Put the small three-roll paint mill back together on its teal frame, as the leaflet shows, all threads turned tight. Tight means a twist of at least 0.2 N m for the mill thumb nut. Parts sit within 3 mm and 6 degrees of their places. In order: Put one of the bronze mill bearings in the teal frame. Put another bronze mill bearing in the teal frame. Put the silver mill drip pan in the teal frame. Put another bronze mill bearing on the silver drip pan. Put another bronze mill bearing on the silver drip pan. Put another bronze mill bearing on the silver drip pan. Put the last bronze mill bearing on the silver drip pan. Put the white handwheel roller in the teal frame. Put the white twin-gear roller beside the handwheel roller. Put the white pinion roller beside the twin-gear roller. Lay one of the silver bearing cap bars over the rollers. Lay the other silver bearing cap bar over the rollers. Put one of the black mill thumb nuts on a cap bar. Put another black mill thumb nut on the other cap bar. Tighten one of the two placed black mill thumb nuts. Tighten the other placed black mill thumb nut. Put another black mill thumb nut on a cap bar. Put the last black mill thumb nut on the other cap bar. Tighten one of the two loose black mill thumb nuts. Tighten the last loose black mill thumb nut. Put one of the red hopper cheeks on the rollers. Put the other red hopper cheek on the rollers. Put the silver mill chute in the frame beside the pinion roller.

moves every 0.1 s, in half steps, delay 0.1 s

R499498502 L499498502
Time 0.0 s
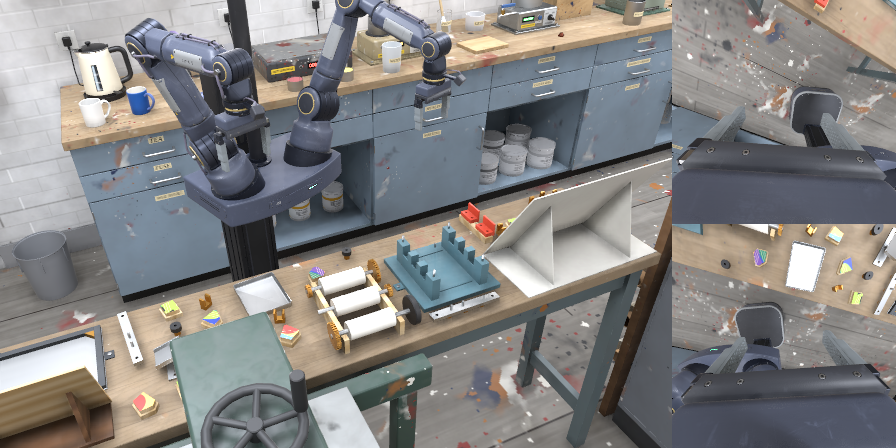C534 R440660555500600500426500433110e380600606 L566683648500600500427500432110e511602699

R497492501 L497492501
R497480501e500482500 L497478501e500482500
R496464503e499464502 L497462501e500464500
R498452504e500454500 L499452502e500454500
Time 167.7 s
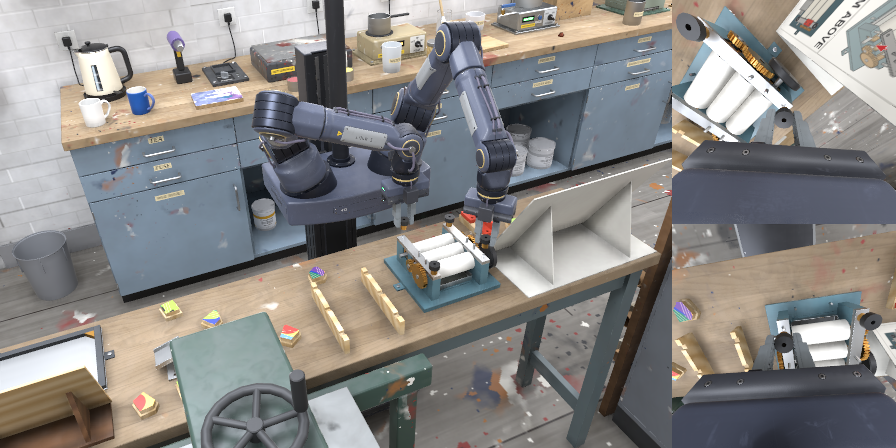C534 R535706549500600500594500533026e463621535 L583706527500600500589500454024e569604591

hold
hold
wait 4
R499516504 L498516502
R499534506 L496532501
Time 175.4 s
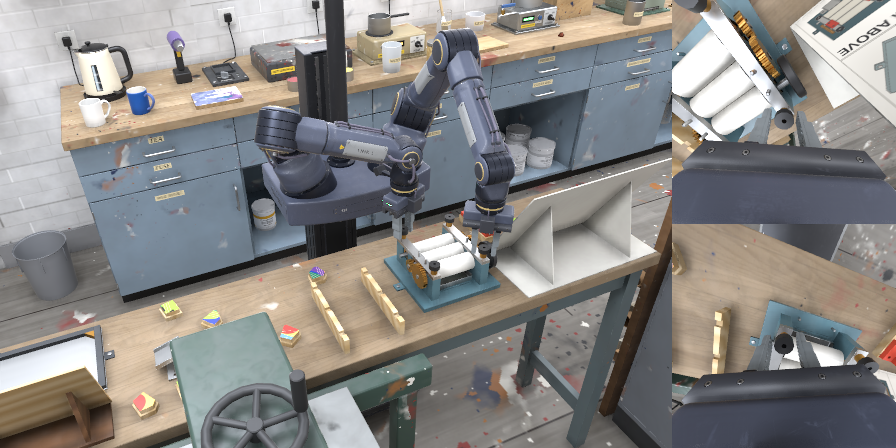C534 R535714549500600500570500571035e464628531 L582714526500600500596501472035e567607587

hold
hold
hold
hold
R500500502500544500500 L500500502500544500500
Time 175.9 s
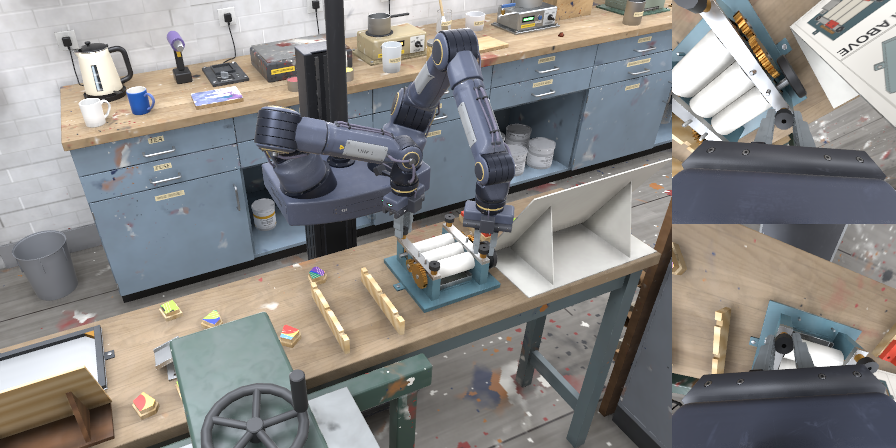C534 R535714549500600500570500571024e464628531 L582714526500600500596500472024e567607587

R500500502500588500500 L500500502500588500500e535504507
R500500502500608500500 L500500502500610500500
R500500502500608500500e508476515 L500500502500608500500
R498500502500608500500 L500500502500606500500
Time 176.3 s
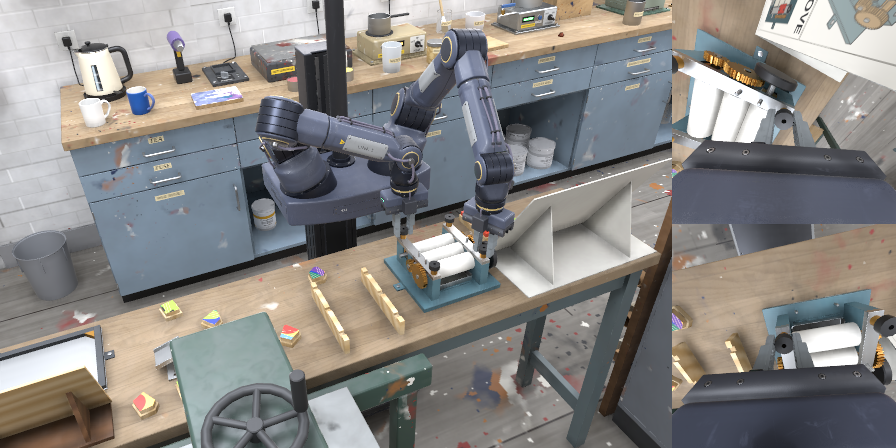C534 R535714549501600500598499520024e465623534 L582714526500600500563500422024e573608588

R498500502500608500500 L500500502500608500500
R498500502500608500500 L500500502500608500500
R498498502500610500500e511478520 L500500502500610500500
R498498502500610500500 L500500502500610500500
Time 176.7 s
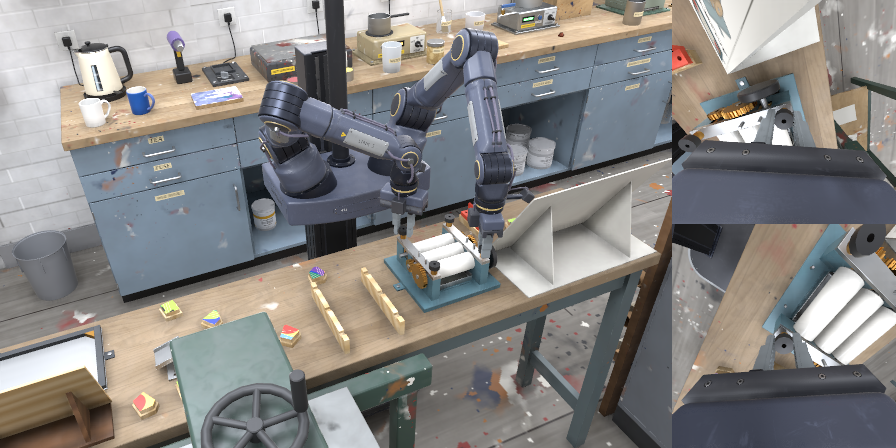C534 R535714549501600500584499445024e467617538 L582714526500600500491500400024e579609590

R498498502500610500500 L500498502500610500500
R498498502500610500500 L500498502500608500500
R498498502500610500500 L500498502500608500500
R498498502500608500500e513480520 L500498502500608500500e538518505
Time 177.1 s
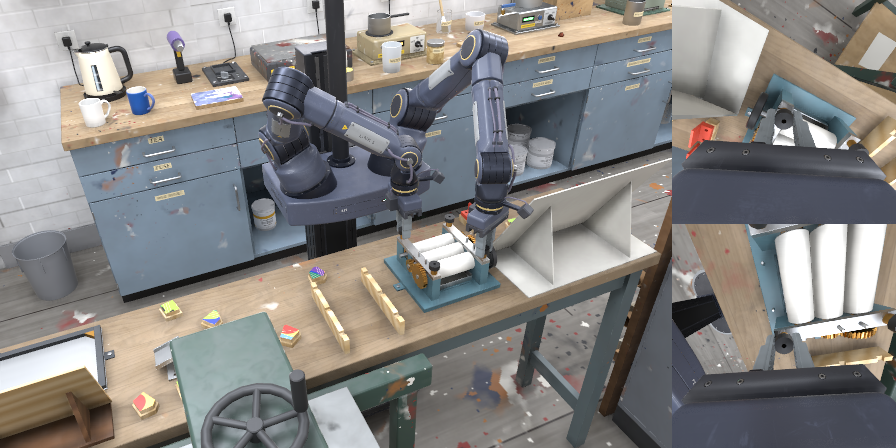C534 R535714549500600499520499402024e470612543 L582714526500600500423500436024e585611591

R498498502500608500500 L500498502500610500500
R498498502500610500500 L500498502500610500500
R497498504500608500500 L500498502500608500500
R497498504500608500500 L500498502500608500500
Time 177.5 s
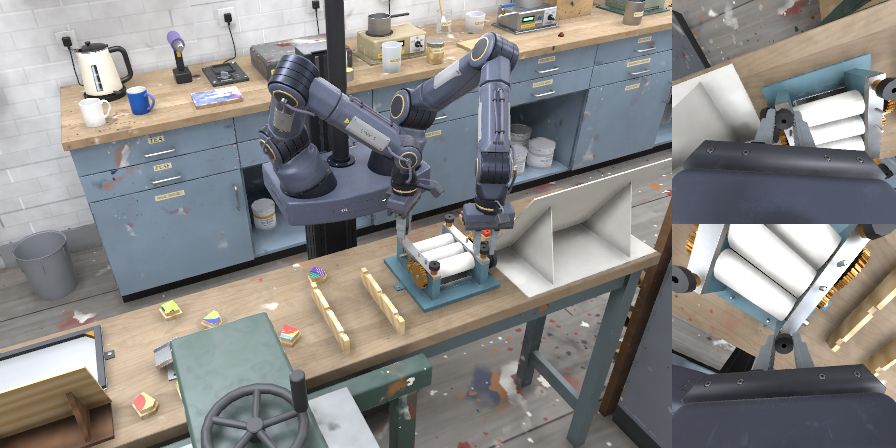C534 R535714549500600499444500417024e473607548 L582714526500600500400500510024e592614593

R497498504502608500500 L500498502500608500500
R497498504500608500500e515486522 L500498502500608500500
R497498504500600500500 L500498502500600500500
R497498504500564500500 L500498502500564500500
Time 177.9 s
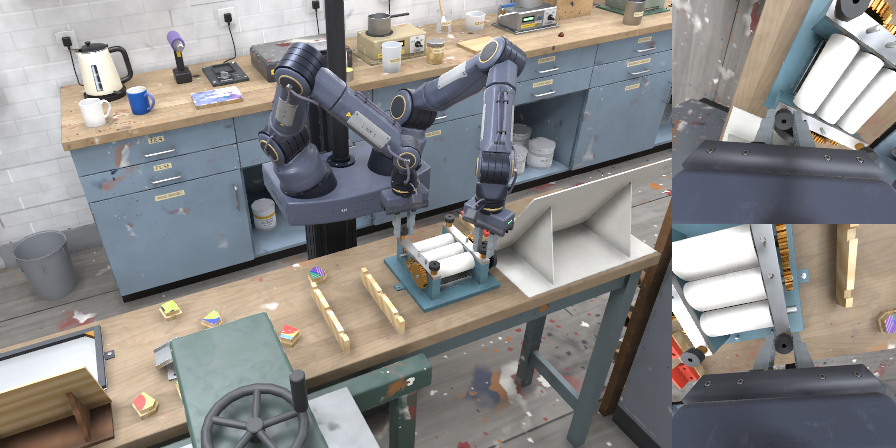C534 R535714549500600500402500480024e477603554 L582714526500600500436500577024e597617594

R497498504500526500500
hold
hold
R497498504500498500511 L500498502500500500511
hold
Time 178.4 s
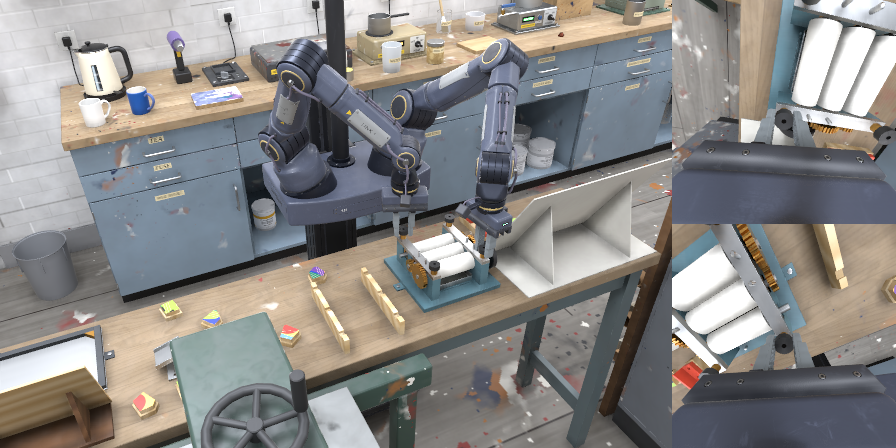C534 R535714549500600500400500500024e478602556 L582714526500600499452500588024e599619594

hold
hold
hold
hold
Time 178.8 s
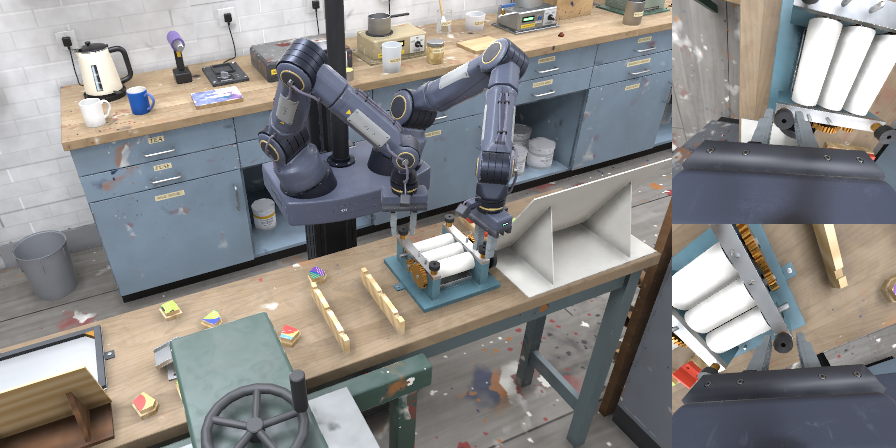C534 R535714549500600500400500500035e478602556 L582714526500600499453500588035e599619594

R500500502500492500500 L498498502500492500500
R500498502500456500500 L498498502500456500500
R500498502500416500500 L498498502500416500500
R498500500500396500500 L496498501500394500500e479490493
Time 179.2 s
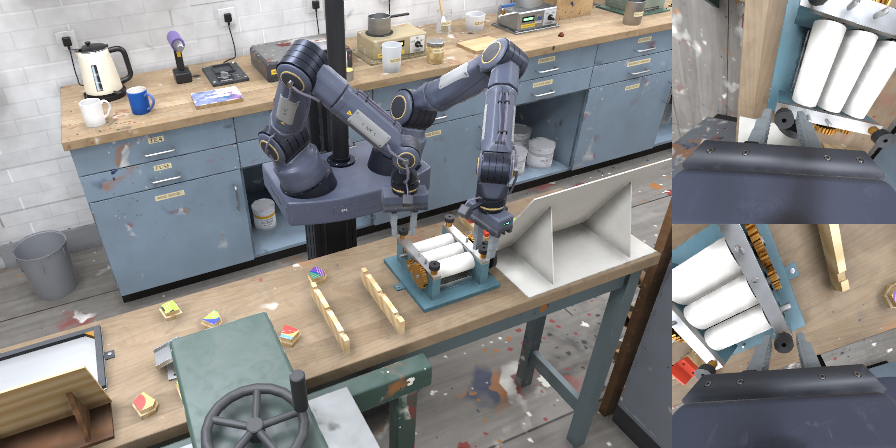C534 R535714549499600500401499487035e477603555 L582714526500600500442500582035e598618594

R498500500500392500500 L498498502502392500500
R498498502500392500500 L498500502500392500500
R500498502500390500500 L498498500500392500500
R498500502500392500500e485526467 L498498502500394500500
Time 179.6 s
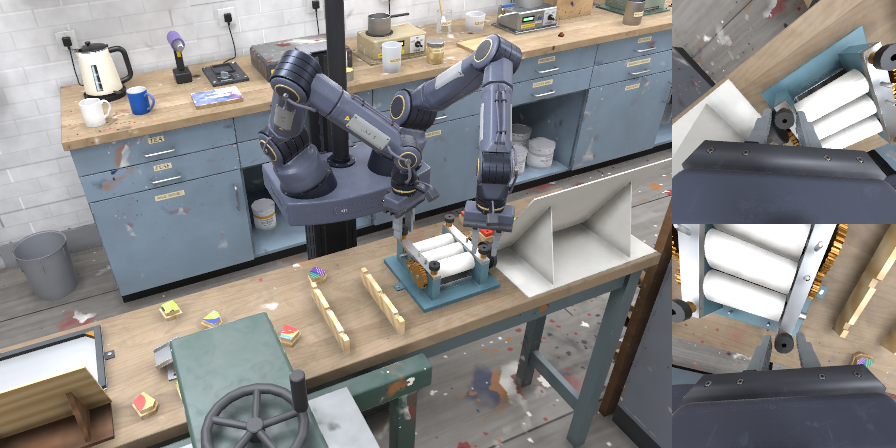C534 R535714549500600500438500422035e474606550 L582714526500600500402500518035e593615593

R498500502500390500500 L500498502500390500500
R498500502500392500500 L500498502500390500500
R500498502500394500500 L498498502500392500500
R500498502500392500500e486530472 L498498502500392500500
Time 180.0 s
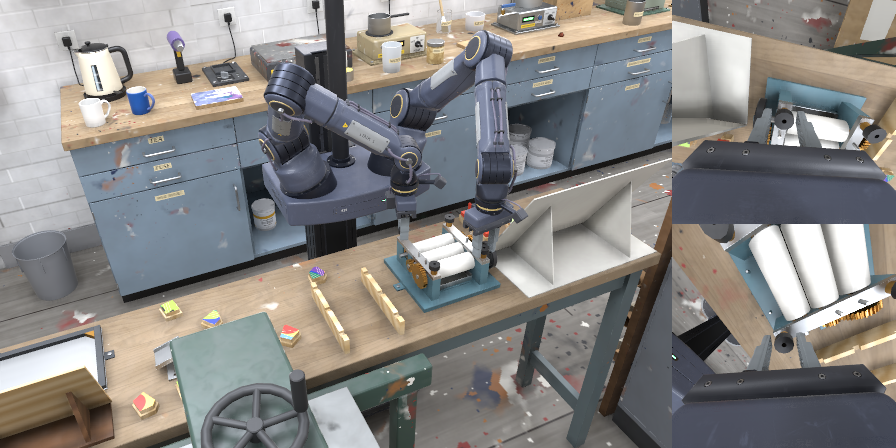C534 R535714549500600500511500401035e471611544 L582714526500600500418500443035e587612592

R500500502500390500500 L498498502500390500500
R498500502500392500500 L500498502500392500500e475494492
R498500502500390500500 L500498502500392500500
R500498502500392500500 L500500502500392500500
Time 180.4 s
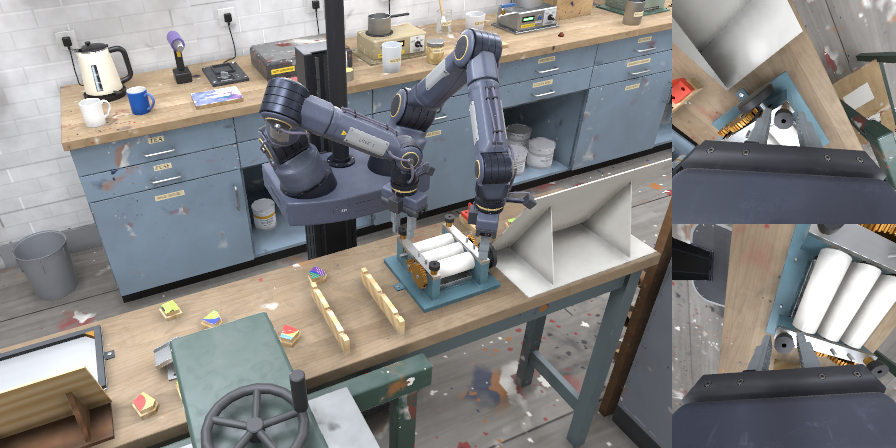C534 R535714549500600500578500438035e468617539 L582714526500600500482500402035e581609590

R500498502500392500500 L498498502500392498500
R500498502500392500500e489532476 L500498502500394498500
R500500502500390498500 L498498502500390500500
R500500502500390498500 L500500502500390500500
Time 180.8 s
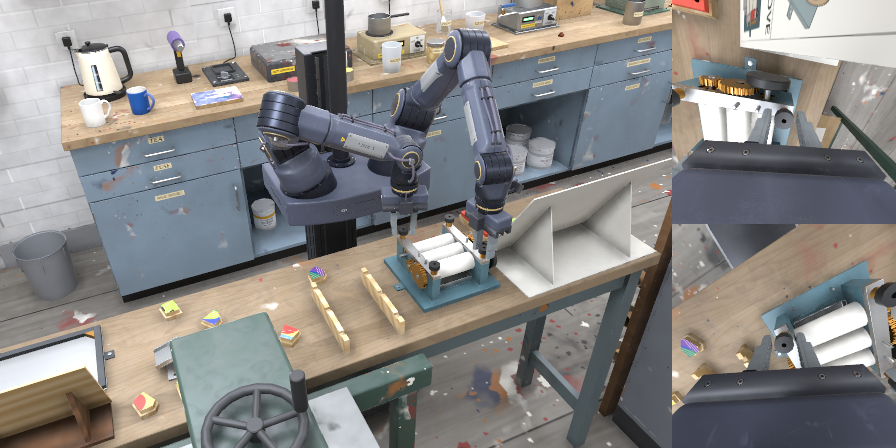C534 R535714549500600500599500510035e466623534 L582714526500600500556500417035e574608588

R498500502500398500500 L500500502500398500500
R500500502500434500500 L500498502498434500500
R500500502500474500500 L498498502498474500500
hold
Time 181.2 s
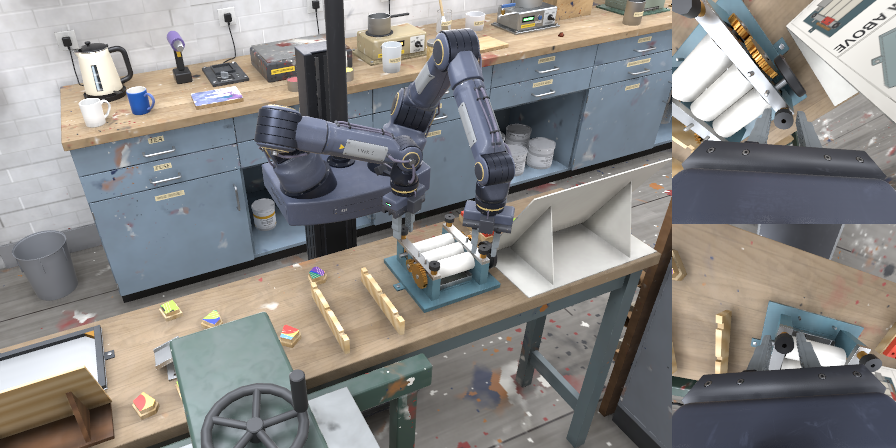C534 R535714549500600501572500570035e464627531 L582714526500600500595500470035e567607587

hold
R500498502500500500465 L500500502500500500465
hold
hold
hold
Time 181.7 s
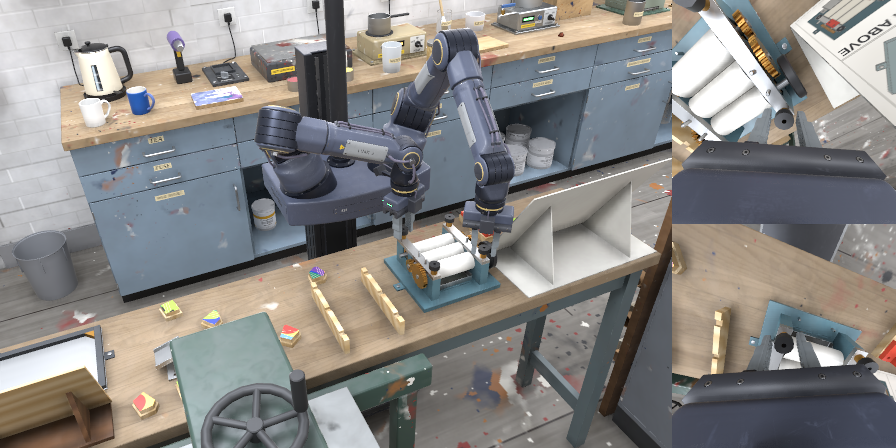C534 R535714549500600501570500572035e464628531 L582714526500600500596500472035e567607587

hold
hold
hold
hold
R500500502498544500500e502496502 L500498502500544500500e522504503
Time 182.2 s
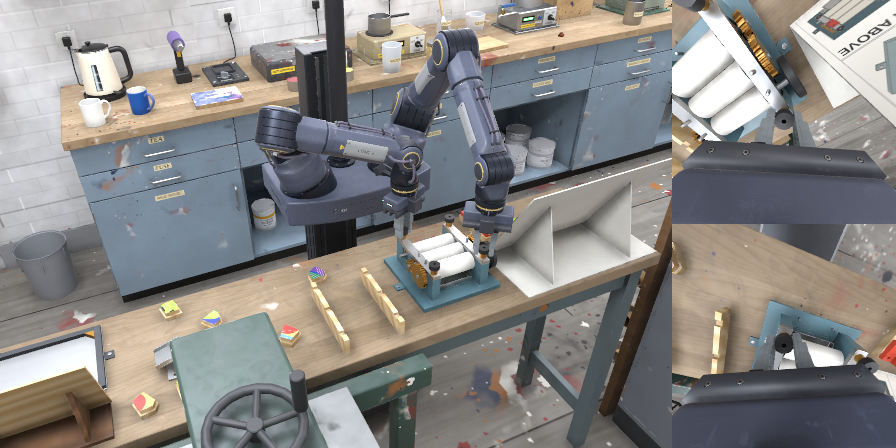C534 R535714549500600501570500571024e464628531 L582714526500600500596500472024e567607587

R500500502498588500500 L500498502500588500500
R500500502500606500500 L500498502500606500500
R498500502500608500500 L500498502500608500500
R498500502500610500500e510474518 L500498502500610500500
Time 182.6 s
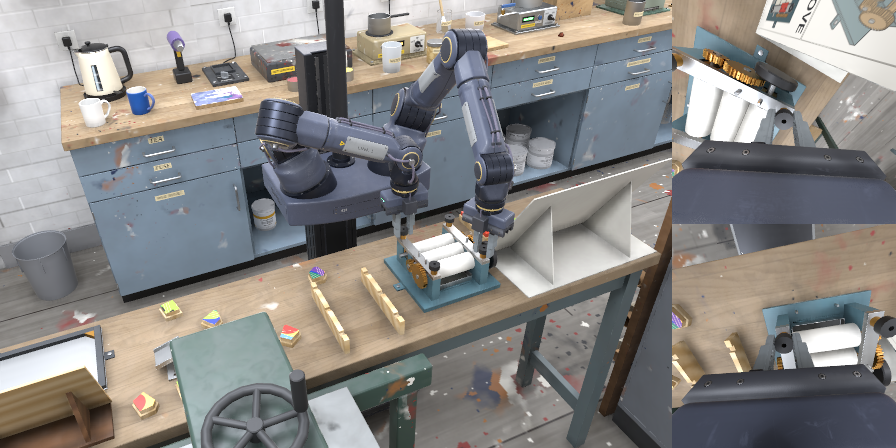C534 R535714549500600500598499520024e465624533 L582714526500600500564500423024e572608588

R498500502500608500500 L500498502500608500500
R498500502500608500500 L500498502500608500500
R498500502500608502500 L500498502500608500500
R498500502500610502500e513478520 L500498502500610500500
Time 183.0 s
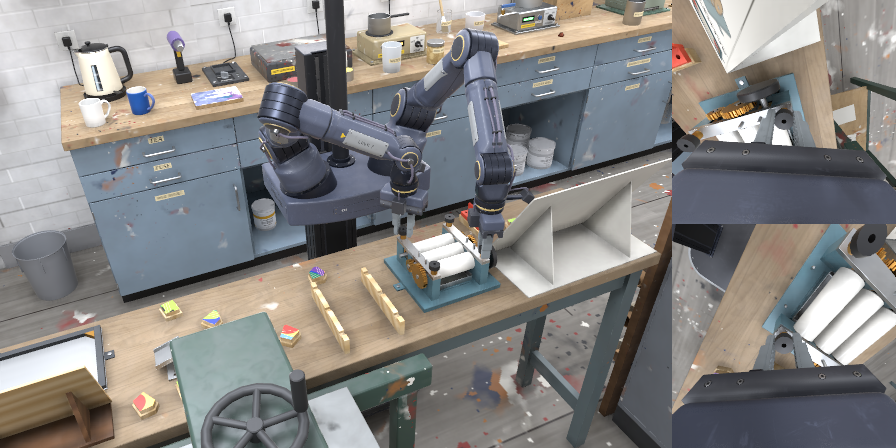C534 R535714549501600500584499446024e467618537 L582714526500600500492500400024e579609590

R498500502500610500500 L500498502500610500500
R498500502500608502500 L500498502500606500500e536516505
R498500502500608502500 L500498502500606500500
R498500502500610500500 L500498502500610500500
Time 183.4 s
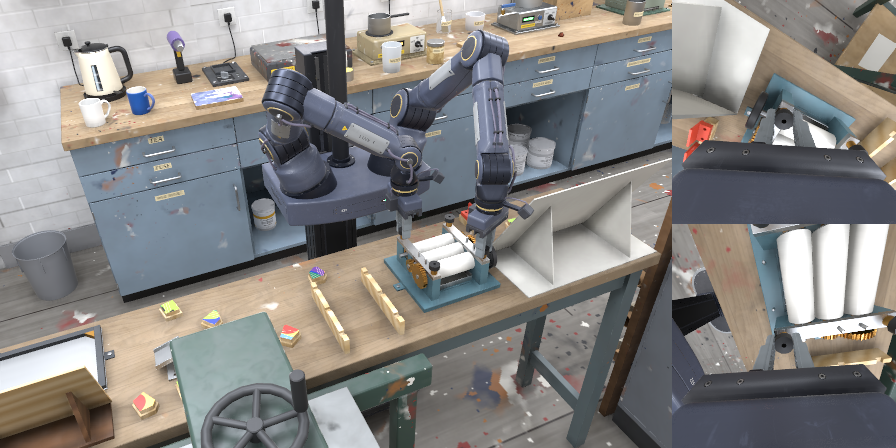C534 R535714549500600500520500402024e470613542 L582714526500600500423500436024e586611591

R498500502500606500500 L500498502500608500500
R498500502500608500500e515482520 L500496502500608500500
R498500502500610500500 L500496502500608500500
R498498502500610500500 L500496502500610500500
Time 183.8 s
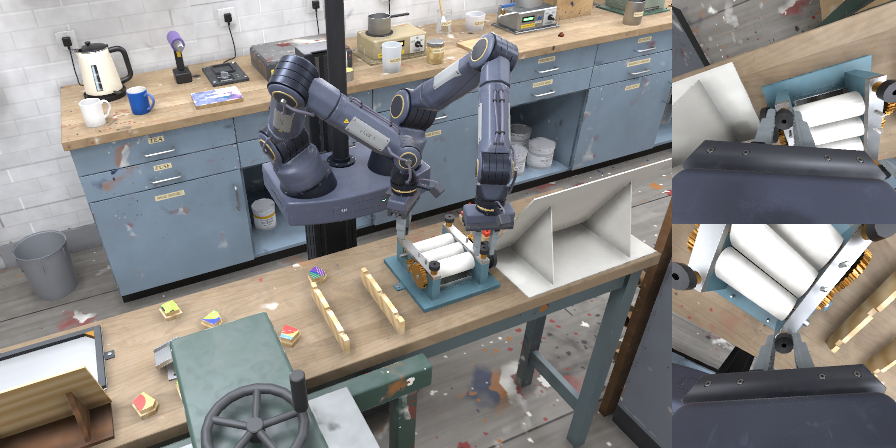C534 R535714549500600500447500415024e473608548 L582714526500600500400500507024e592614592

R498498502500610500500 L500496502500610500500
R497498504500606500500 L500496502500608500500e530524504
R497498504500600500500 L500496502500600500500
R498498502500566500500 L500496502500566500500
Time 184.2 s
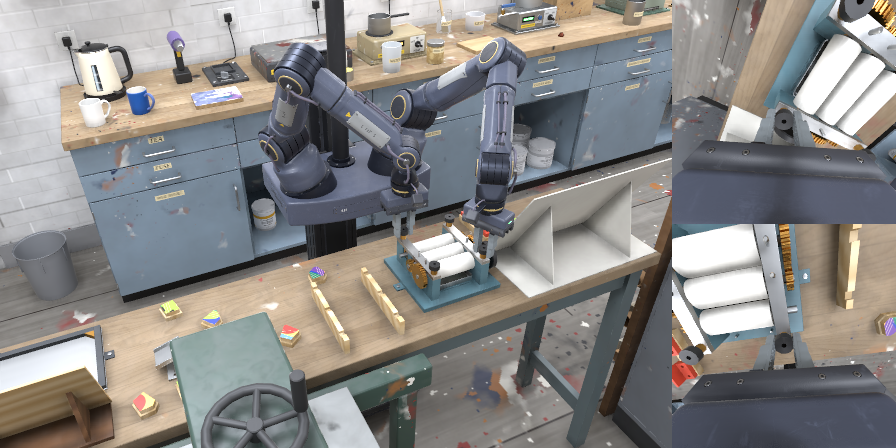C534 R535714549500600500402500478024e477603554 L582714526500600500435500576024e597618593

hold
R498498502500504500500
hold
hold
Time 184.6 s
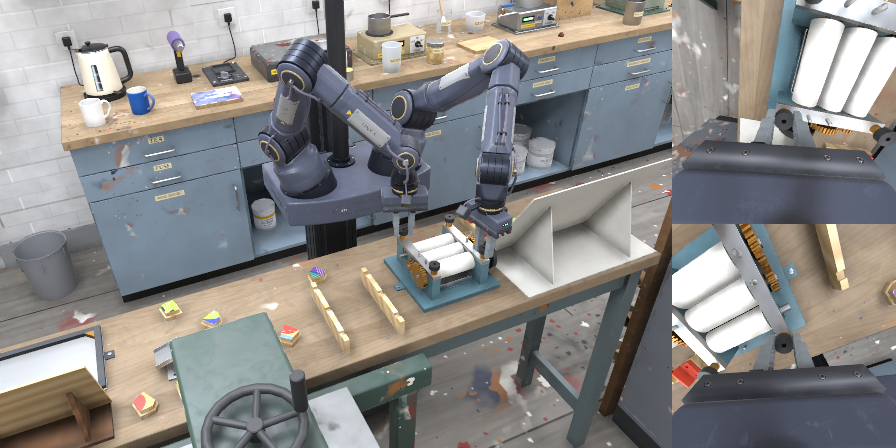C534 R535714549500600500400500498024e478602556 L582714526500600500451500587024e600619594

R498498502500498500511 L500496502500500500511
hold
L500496502500498500500
hold
hold
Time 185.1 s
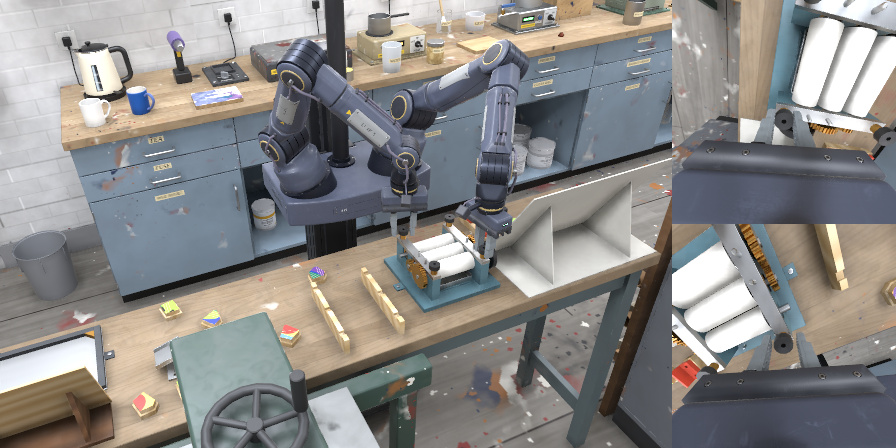C534 R535714549500600500400500498035e478602556 L582714526500600500451500587025e600619594

R500500502
R500500502500492500500 L496500501500492500500
R500498502500456500500 L496500501500456500500
R498498502500418500500e484518469 L498498502500416500500
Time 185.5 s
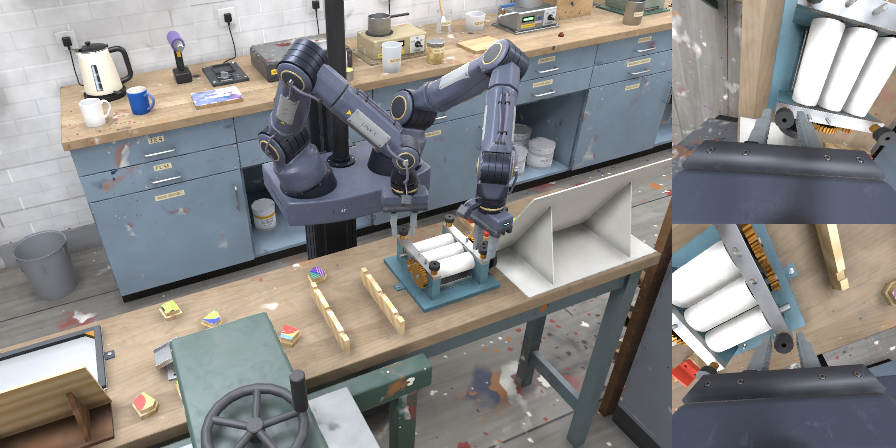C534 R535714549500600500400500496035e478602556 L582714526500600500449500586035e599619594

R498498502500394500500 L498498502500394500500
R498500502500390500500 L498498500500390500500
R498500502500390500500 L498498502500392500500
R500500502500390500500 L500498502500390500500
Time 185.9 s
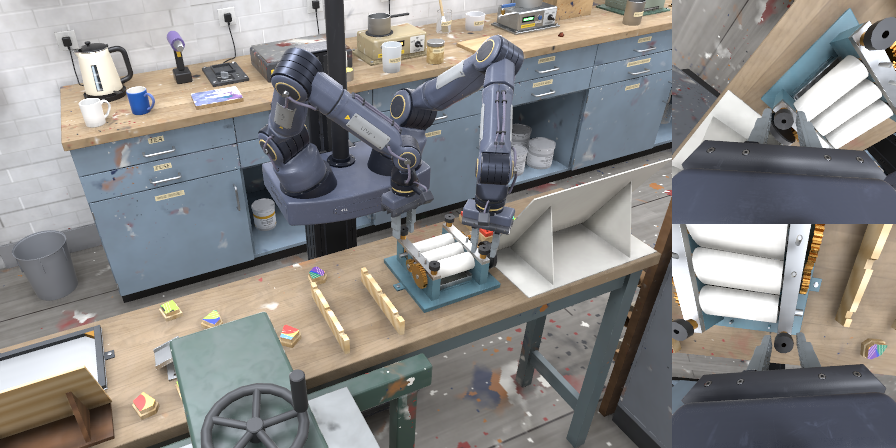C534 R535714549500600500424499435035e475606550 L582714526500600500407500536035e595616593

R498498502500392500500 L499498504500390500500
R500498502500390500500e482528469 L500498502500390500500e477490493
R498500502500392500500 L498498502500392500500
R500500500500392500500 L498498500500392500500
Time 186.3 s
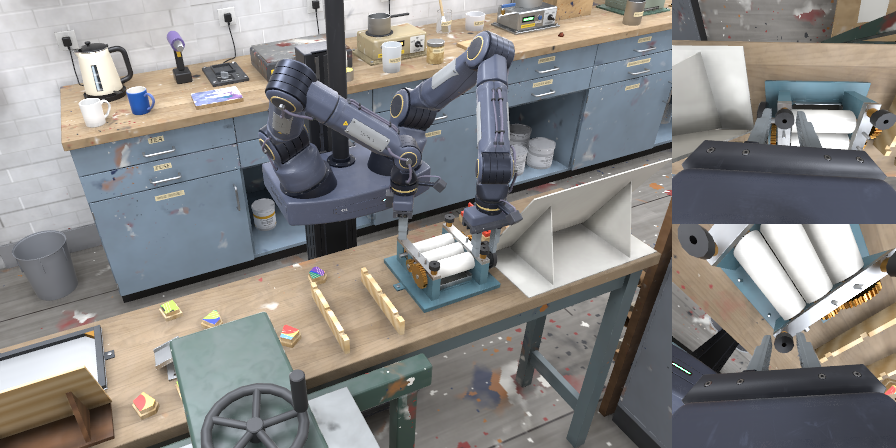C534 R535714549500600500493500400035e471610545 L582714526500600500409500459035e589612592

R500500502500390500500 L498498502500390498500
R500498502500390500500 L500498502500390498500
R498498502500392500500e486532474 L500500502500392500500
R498498502500390500500 L500498502498392500500
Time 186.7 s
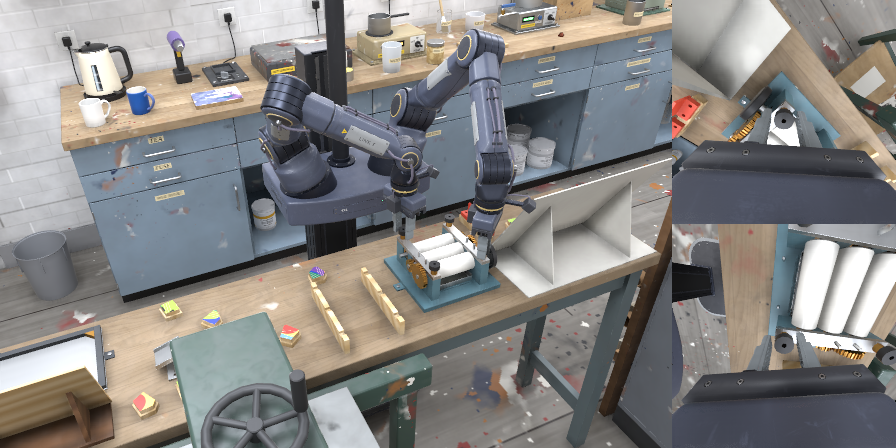C534 R535714549500600500566500424035e469615540 L582714526500600500464501407035e582610590

R500500502500390500500 L500498502500390500500
R500500502500390500500 L498498502500390500500e473494492
R500500502500394498500 L498500502500394500500
R500498502500390498500e489532478 L499500504500390500500
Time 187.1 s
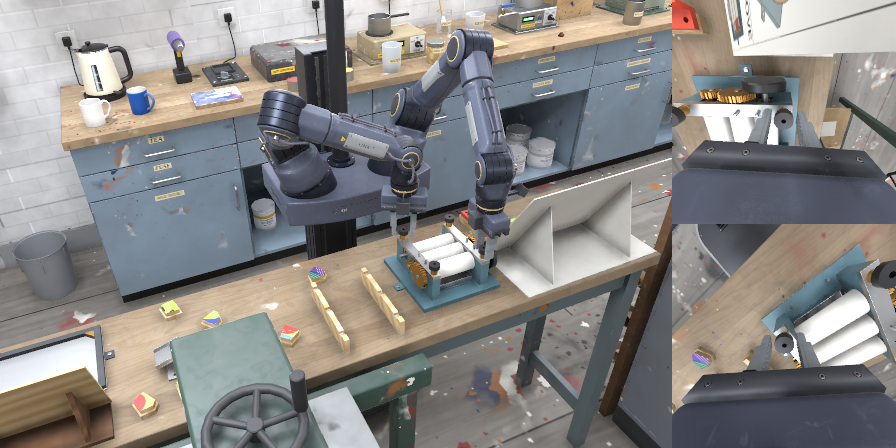C534 R535714549500600500600500493035e466622535 L582714526500600500541500409035e576608589

R500498502500392500500 L498498502500392500500
R498500502498398500500 L500498502500398498500
R498500502498436500500 L500498502500436498500
R500500502500474500500 L500500502
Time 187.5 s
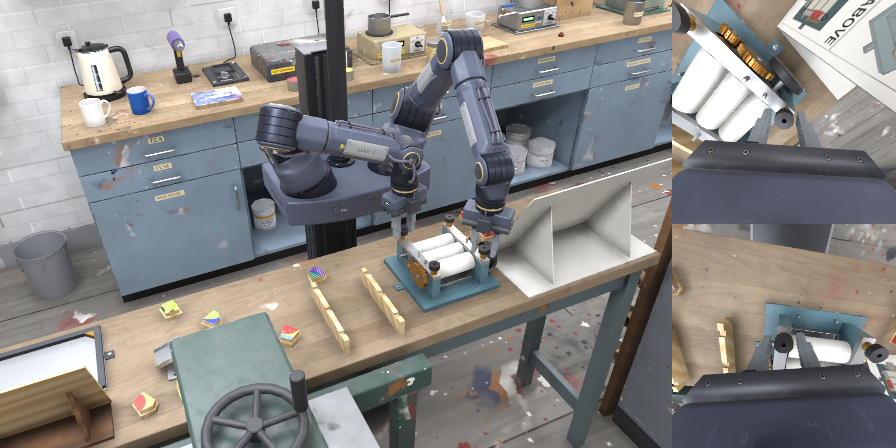C534 R535714549500600500577500564035e464627531 L582714526500600500593500463035e569607587

hold
hold
hold
R498498502500500500465 L498498502500500500465
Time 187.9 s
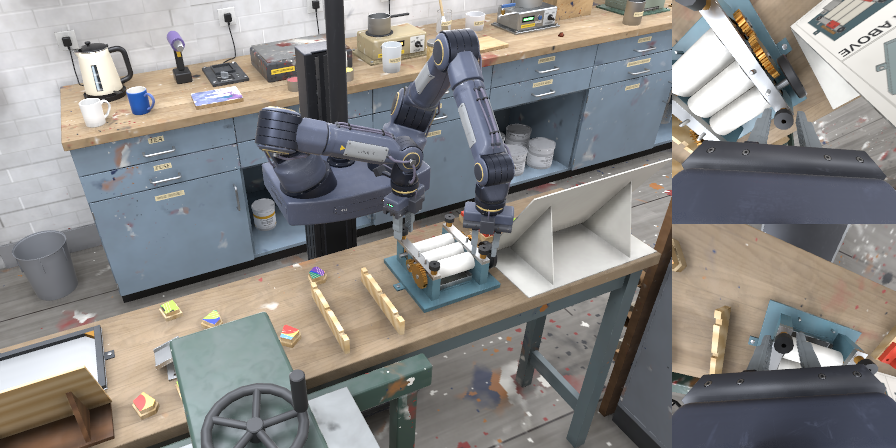C534 R535714549500600500569500573035e464628531 L582714526500600501596500473035e568607586

hold
L500498502
hold
hold
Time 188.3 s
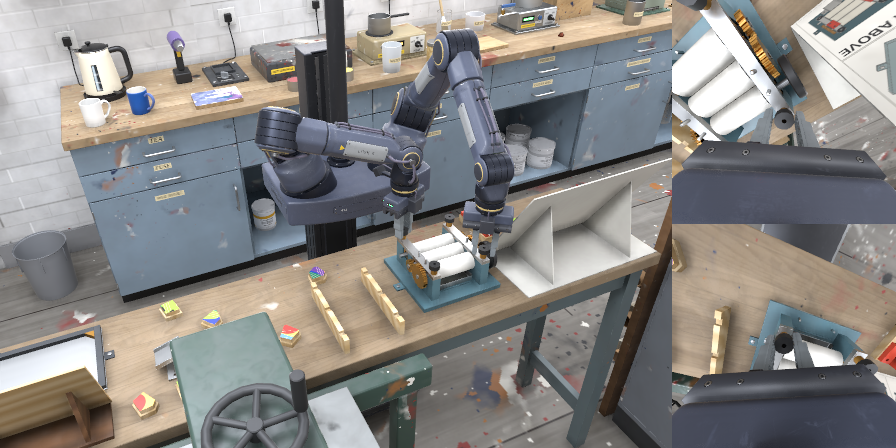C534 R535714549500600500569500573024e464628531 L582714526500600501596500473025e568607586

hold
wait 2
R500500502500544500500e503494505 L500498502500544500500
R500500502500588500500 L500498502500586500500
R500500502500608500500e506476515 L500498502500606502500
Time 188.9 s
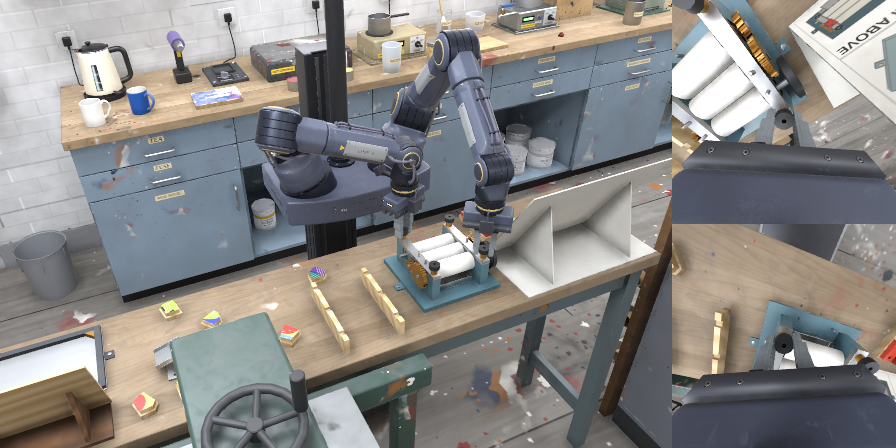C534 R535714549500600500576500565024e464627531 L582714526500600501593500462024e569607587

R500500502500608500500 L500498502500608502500
R498500502500608500500 L500498502500608502500
R498500502500610500500e510476518 L500498502500608502500
R498500502500610500500 L500498502500610502500
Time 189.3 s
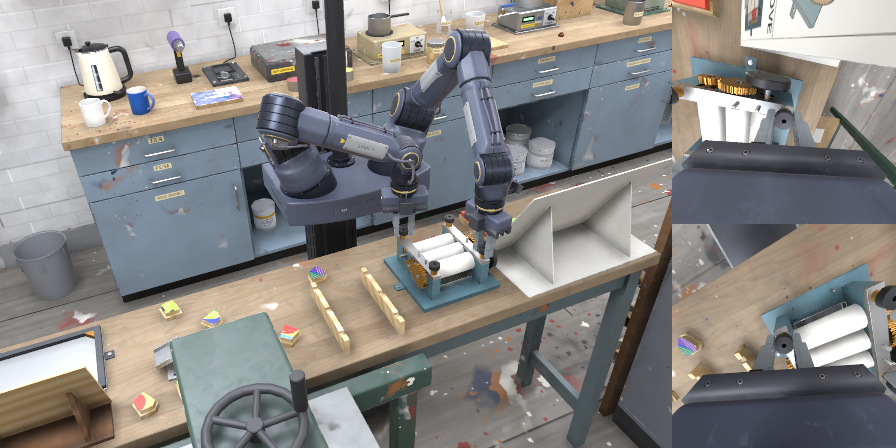C534 R535714549500600500600500493024e466621535 L582714526500600500540500408024e576608589

R498500502500610500500 L500498502500610500500
R498500502500608500500 L500498502500608500500e540514506
R498500502500608502500 L500498502500608500500
R498498502500606502500e513480520 L500498502500606500500
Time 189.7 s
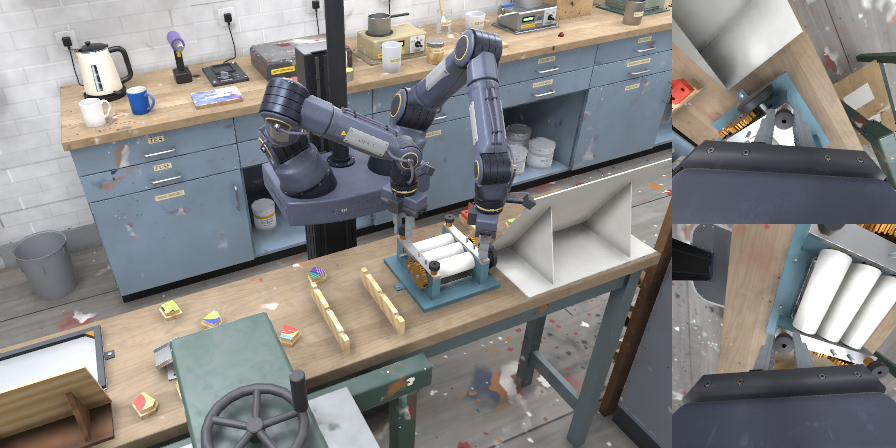C534 R535714549501600500564500424024e468616540 L582714526500600500463500407024e583610590

R498498502500610502500 L500498502502610500500
R498498502500610502500 L500498502502610500500
R498498502500608502500 L500498502500608500500
R498498502500608500500e515482520 L500498502500608500500
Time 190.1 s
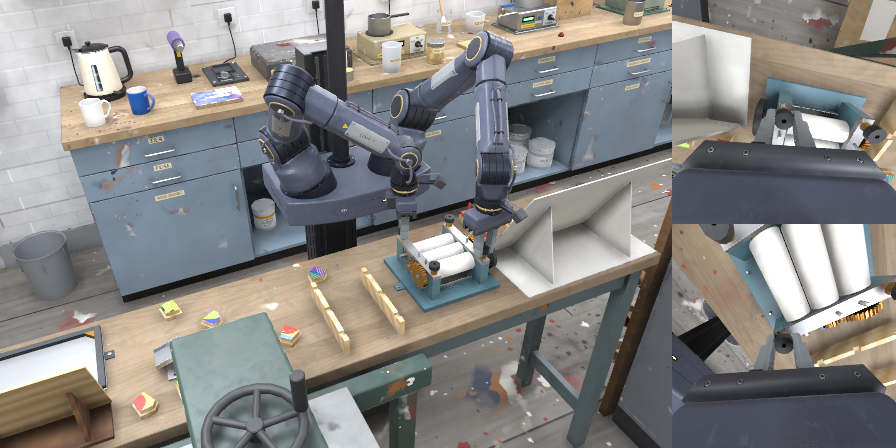C534 R535714549500600500492500400024e471611545 L582714526500600500408500460024e589613592

R498498502500610500500 L500498502500610500500
R497498504500610500500 L500498502500608500500
R497498504500608500500 L500498502500608500500
R497498504502608500500 L500498502500608500500
